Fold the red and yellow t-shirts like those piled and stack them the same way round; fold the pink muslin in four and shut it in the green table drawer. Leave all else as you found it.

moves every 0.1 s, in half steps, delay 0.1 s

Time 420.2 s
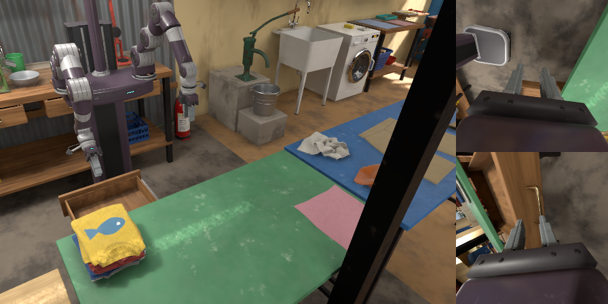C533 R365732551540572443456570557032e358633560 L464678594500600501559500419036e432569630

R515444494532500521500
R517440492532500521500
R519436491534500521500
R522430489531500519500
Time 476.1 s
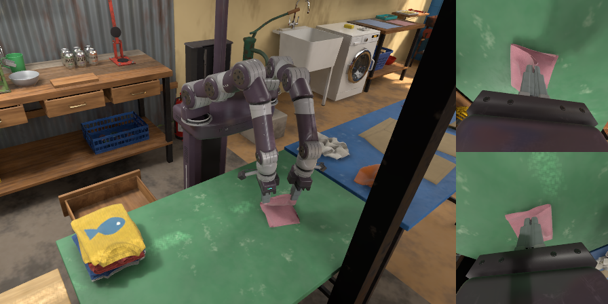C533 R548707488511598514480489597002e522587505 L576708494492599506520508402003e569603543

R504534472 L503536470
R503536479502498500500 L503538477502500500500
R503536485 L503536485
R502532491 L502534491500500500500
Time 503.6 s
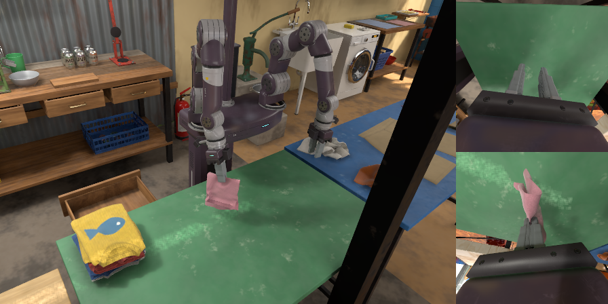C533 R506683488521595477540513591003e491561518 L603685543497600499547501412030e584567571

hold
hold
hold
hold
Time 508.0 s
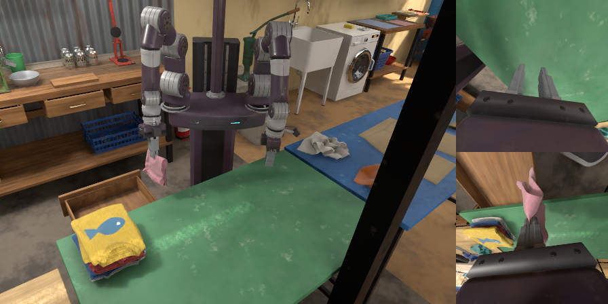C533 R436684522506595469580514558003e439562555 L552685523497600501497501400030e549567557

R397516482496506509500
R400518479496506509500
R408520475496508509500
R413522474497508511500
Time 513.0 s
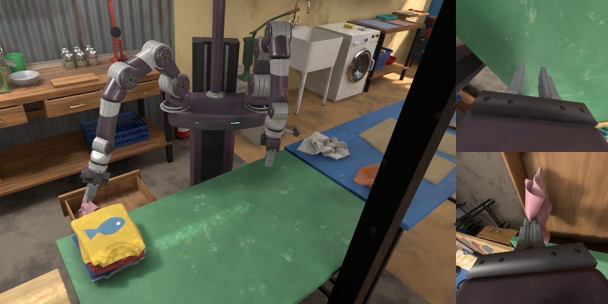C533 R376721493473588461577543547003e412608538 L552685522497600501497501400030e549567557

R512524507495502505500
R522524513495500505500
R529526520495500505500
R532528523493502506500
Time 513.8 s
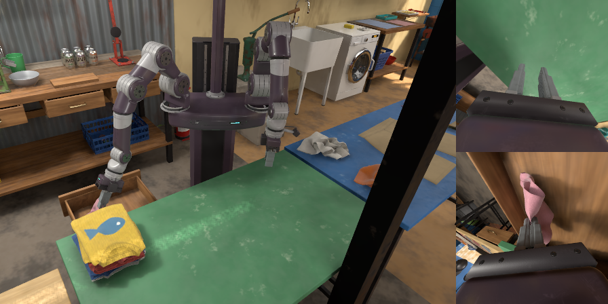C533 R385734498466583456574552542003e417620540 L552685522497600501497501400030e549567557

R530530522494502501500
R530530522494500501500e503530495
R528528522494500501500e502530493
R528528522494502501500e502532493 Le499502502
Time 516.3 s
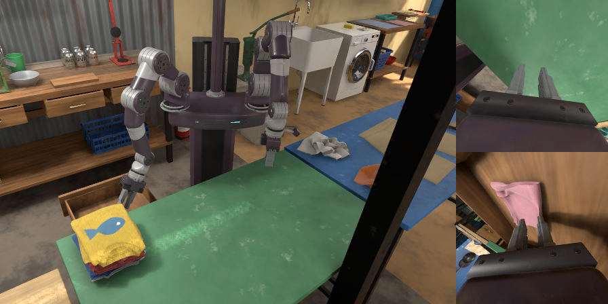C533 R401744512464579450574557536024e420630538 L552685522497600501497501400030e549567556

R510462514503498495500
R507458513507496488500
R504454509510494481500
R500452510513494476500
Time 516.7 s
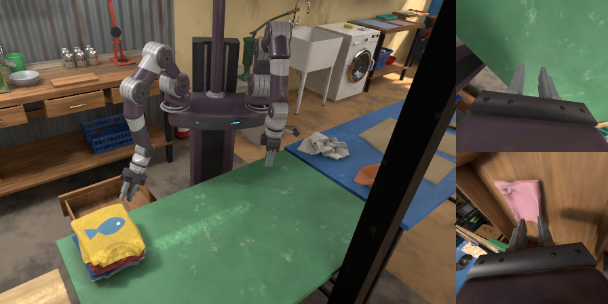C533 R404736515469582452576551539024e419620540 L552685522497600501497501400030e549567557

R498452511513492476500
R494454510514492474500
R491460506514492474500
R491470504514494480500
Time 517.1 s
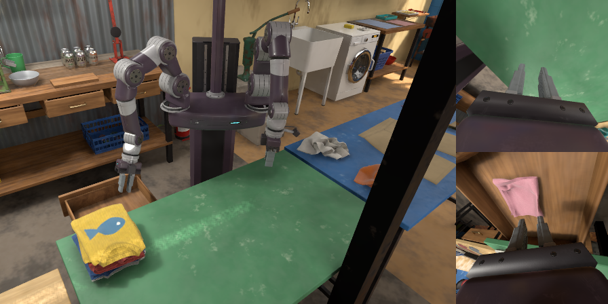C533 R404726517487590459582533547024e414605544 L552685522497600501497501400030e549567557

R491480504509496487500
R495490503504498493500
R499496502
hold
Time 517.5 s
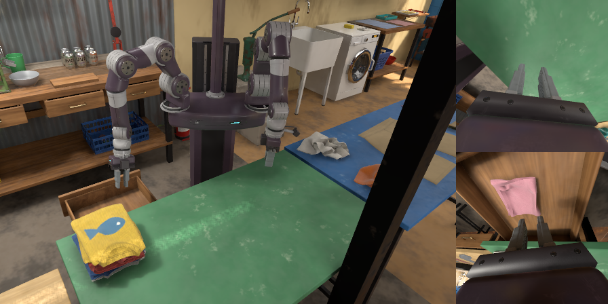C533 R402721518498594466583521552024e409598544 L552685522497600501497501400030e549567557

hold
R497492515500498498496
R493488530499498494500
R487488548498498492496
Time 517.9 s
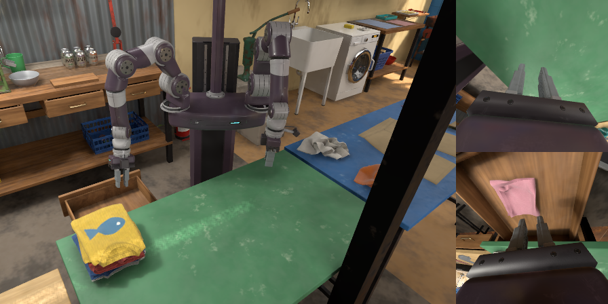C533 R402721519500594466583520553020e408598545 L552685522497600501497501400030e549567557

R482486564498496490500
R479488577497496488496
R477494584497496486500
R476502588494496485497
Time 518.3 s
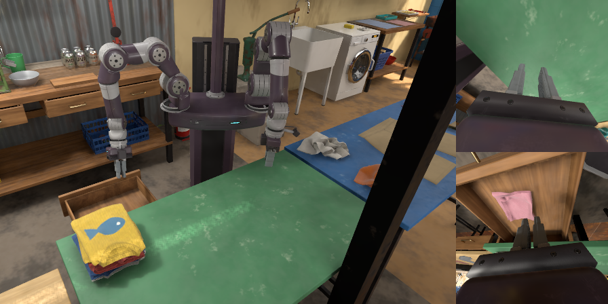C533 R398718532507593464583514554012e397595555 L552685522497600501497501400030e549567557

R474508590494496485500
R474516590494496485497
R476524588494496485500
R480530573492496485500
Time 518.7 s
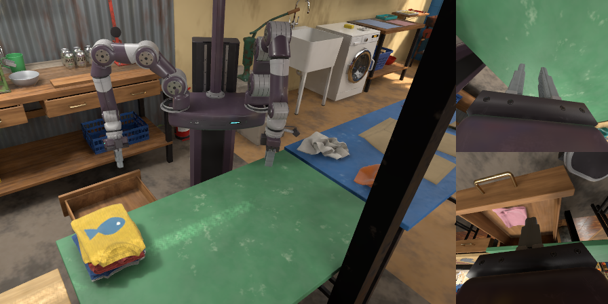C533 R392720551520589460582507556000e383599575 L551685523497600501497501400030e549567557

R486536555492498485500
R491544541493498487500
R493548532491498490500
R495548522491498490500
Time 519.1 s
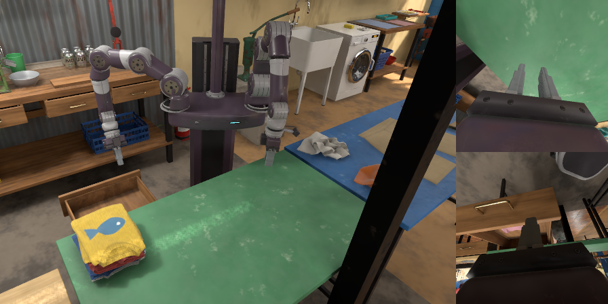C533 R388728564531584455581502558000e376611590 L551685523497600501497501400030e549567557

R499546513492498492500
R501542506495500495500
R502536500498500499500
R505530495498500499500
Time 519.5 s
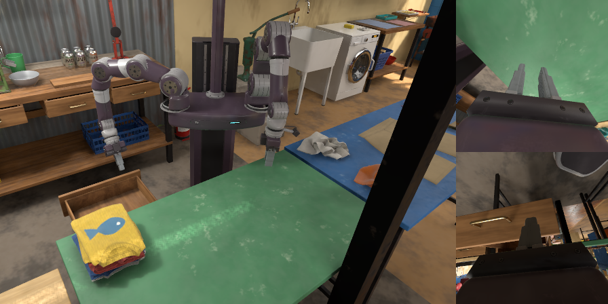C533 R387738568537578450581499559000e374625595 L551685523497600501497501400030e549567557

R507526494
R505518495498500500500
R505510495
hold
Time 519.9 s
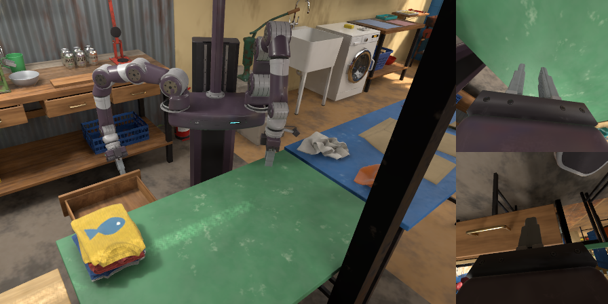C533 R388744567538577449580500559000e374631595 L551685523497600501497501400030e549567557

hold
hold
R505498495
R508498492
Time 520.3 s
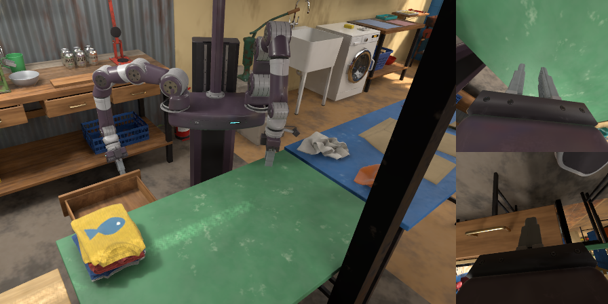C533 R388745566538577448580500559000e374632595 L552685523497600501497501400030e549567557

R511500487
R513500485
R516498480
R521498474
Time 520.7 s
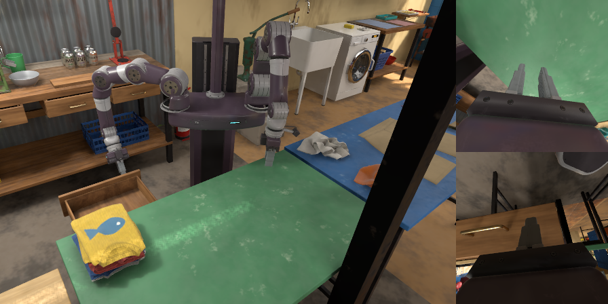C533 R391745564538577449580500559000e374632593 L552685523497600501497501400030e549567557

R522498472
R524498470
R525498469
R525498469
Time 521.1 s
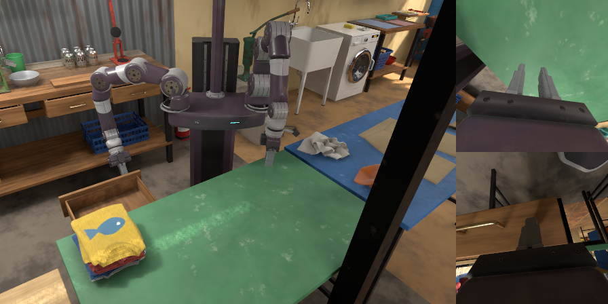C533 R395745558538577449580500559000e374632587 L551685523497600501497501400030e549567557

R524498470498502500500
R525500469
R525498469
R524498470
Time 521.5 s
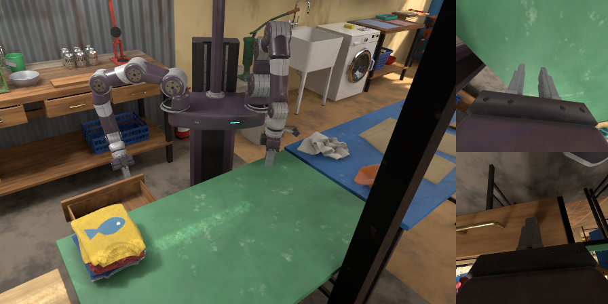C533 R400745551537577448581500559000e375632581 L552685523497600501497501400030e549567557

R524498470
R525498469
R525498469
R524498470
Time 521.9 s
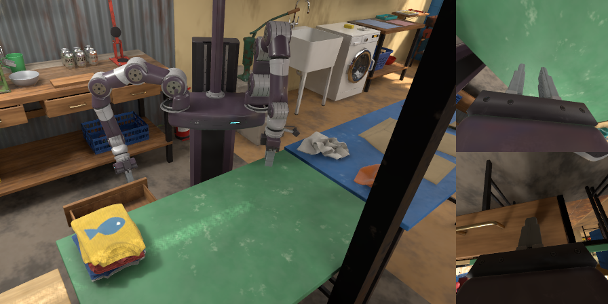C533 R405745544537577448581500559000e376632573 L551685523497600501497501400030e549567557

R524498470
R525498467
R525498467
R524498470
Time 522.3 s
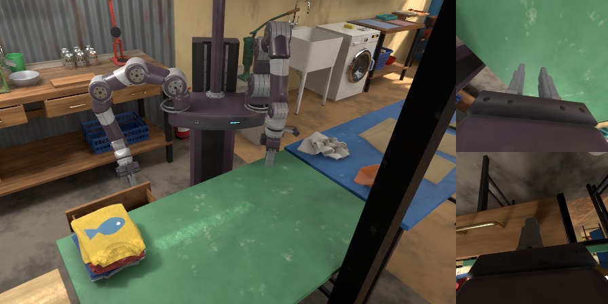C533 R410745537537577448581500559000e379633565 L551685523497600501497501400030e549567557

R524498472
R524498470
R525498469
R525496469
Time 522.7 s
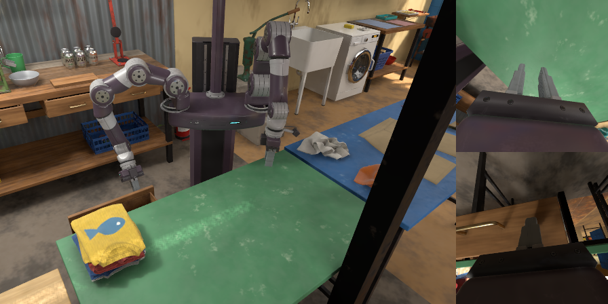C533 R415745530537577448581500559000e383633556 L551685523497600501497501400030e549567557

R525496469
R524498470
R522498472
R523498474
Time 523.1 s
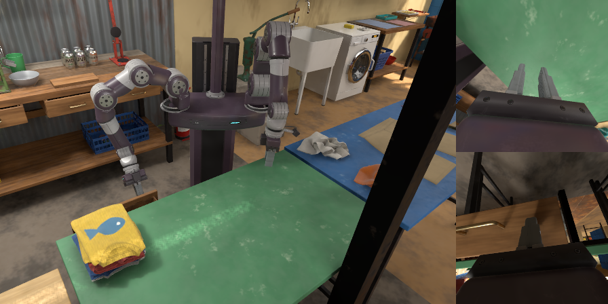C533 R421745523537577448581500559000e388633547 L552685522497600501497501400030e549567557

R519498477
R516498482
R511498487
R508496490
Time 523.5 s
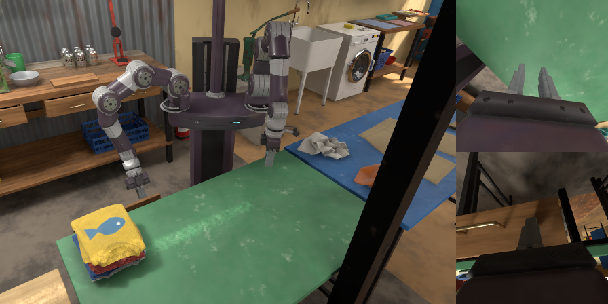C533 R425745518537577448581500558000e392633540 L552685522497600501497501400030e549567557

R505498495
hold
R502498501
hold
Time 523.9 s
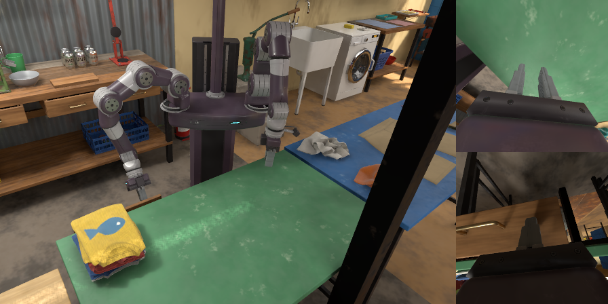C533 R426745516537577448581500558000e393633539 L552685522497600501497501400030e549567557

hold
R502498501
R504498499
R505498497
R507498494
R508498492
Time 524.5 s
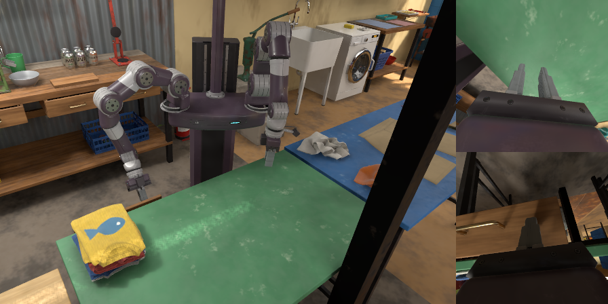C533 R426745516537577448581500559000e394633538 L551685522497600501497501400030e549567557

R508498492
R508498492
R508498492
R508498492
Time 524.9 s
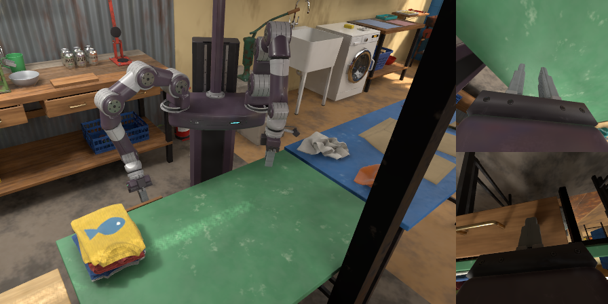C533 R428745514537577448581500559000e396633536 L552685522497600501497501400030e549567557

R508498492
R508498492
R508498492
R508498492
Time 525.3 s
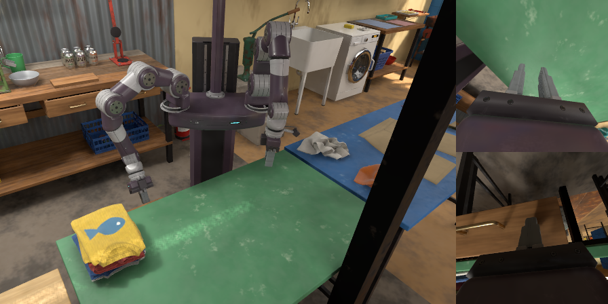C533 R429745512537577448581500559000e398633533 L552685522497600501497501400030e549567557

R508498492
R508498492
R508498492
R508498492
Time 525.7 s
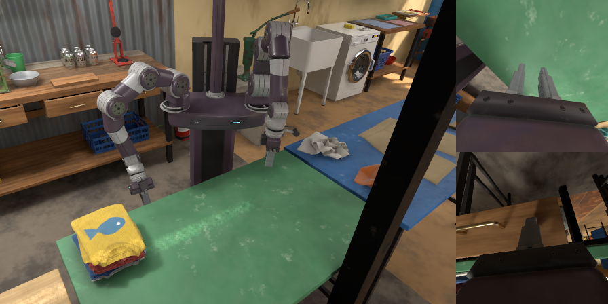C533 R431745510537577448581500559000e400633531 L552685522497600501497501400030e549567557

R508498492
R508498492
R508498492
R508498492
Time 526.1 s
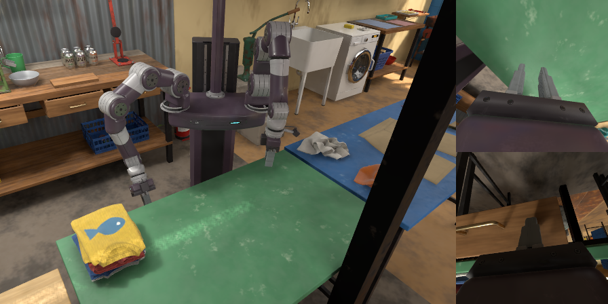C533 R432745507537577448581500559000e402633529 L552685522497600501497501400030e549567557

R508498492
R509498494
R509498494
R500498502500500500500
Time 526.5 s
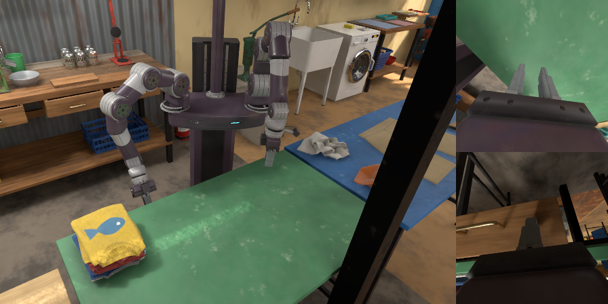C533 R433745506537577448581500558000e404633527 L551685522497600501497501400030e549567557

R500498502
hold
hold
hold
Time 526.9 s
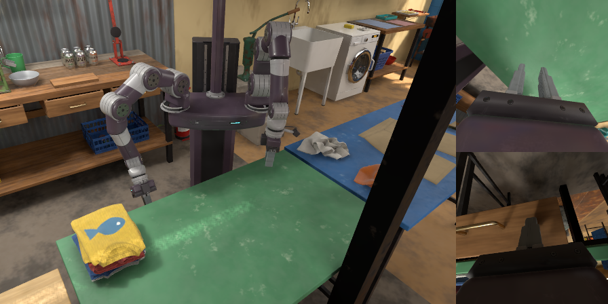C533 R433745506537577448581500558000e404633527 L552685522497600501497501400030e549567557

hold
R501496506500500498540
R498496511
R494494516
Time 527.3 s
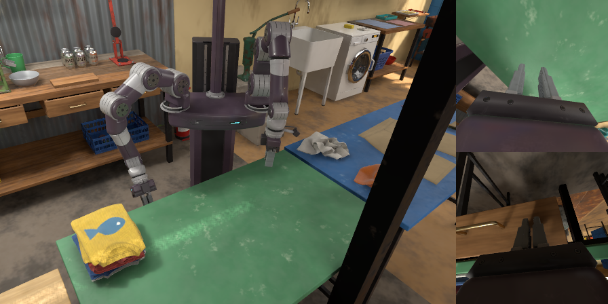C533 R433745507538577448581500558026e404633528 L552685522497600501497501400030e549567557

R491490521500500502500
R490484525502498501500
R490480527
R487476524
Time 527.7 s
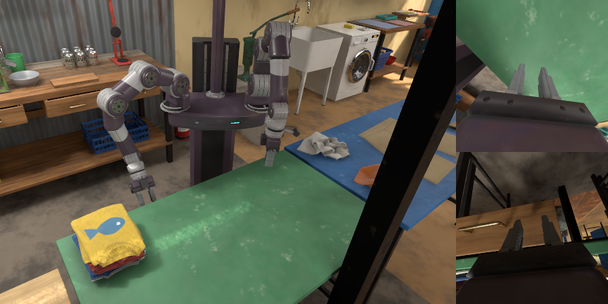C533 R431742511538577449581500559040e400631531 L552685522497600501497501400030e549567557

R485470524502500501500
R481466523505500505500
R478462522506500509500
R475450523509502510500
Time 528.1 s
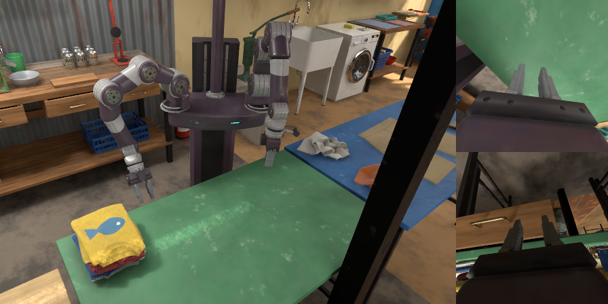C533 R427736516535580451581500559040e397624536 L552685522497600501497501400030e549567557

R473440523511504512500
R475432523512502514500
R477426522512502514500
R481420517509502512500
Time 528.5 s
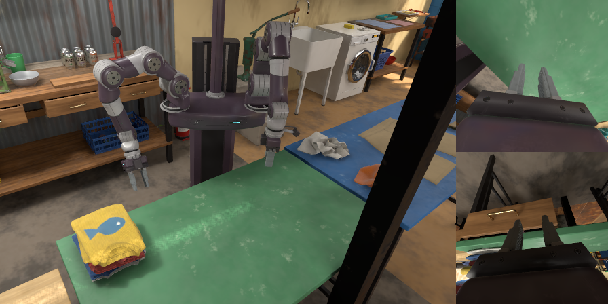C533 R421722521526586457582504557040e398607540 L552685522497600501497501400030e549567557

R486418510509502512500
R486416501509502512500
R485410495509502510500
R483404488509502510500
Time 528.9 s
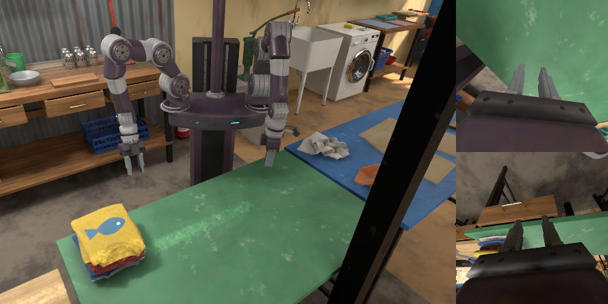C533 R417704523517591462583508556040e406585544 L552685522497600501497501400030e549567557

R479402482509502510500
R479406480507500511500
R479416480506500509500
R482434484504502507500
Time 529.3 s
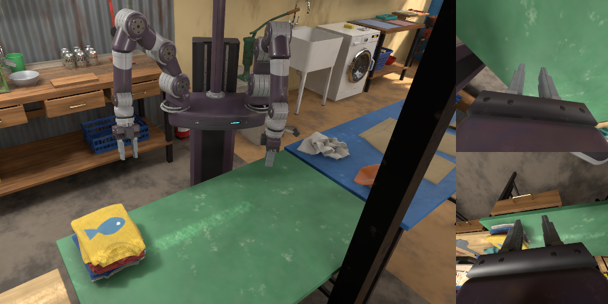C533 R413683519509594467582512556040e420564551 L552685522497600501497501400030e549567557

R487454489503502505500
R494474493
hold
R500498500
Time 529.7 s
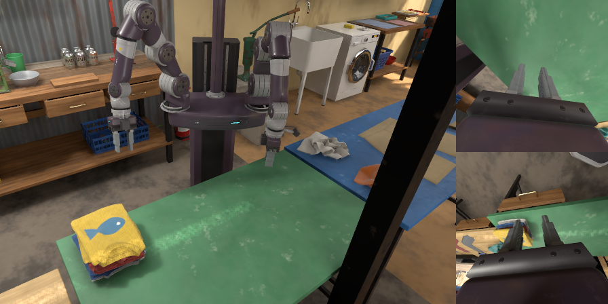C533 R410675517505595470583513555040e426557556 L552685522497600501497501400030e549567557

hold
hold
hold
hold
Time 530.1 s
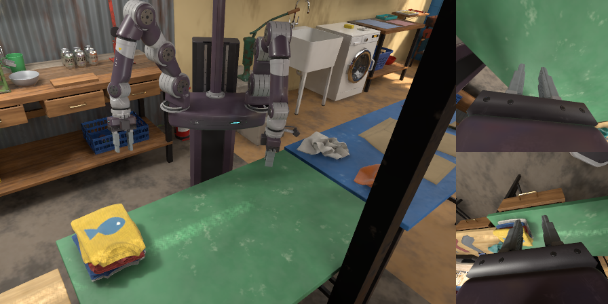C533 R410675517505595470582513555040e426557556 L552685522497600501497501400030e549567557

hold
hold
hold
hold
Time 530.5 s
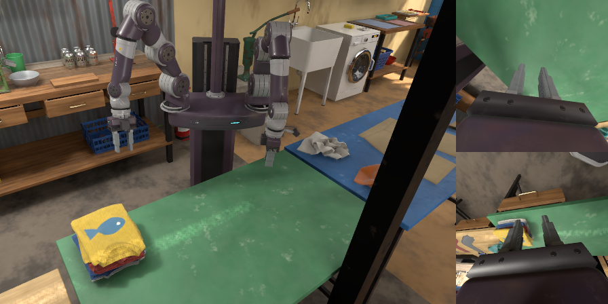C533 R410675517505595470582513555040e426557556 L552685522497600501497501400030e549567557

done
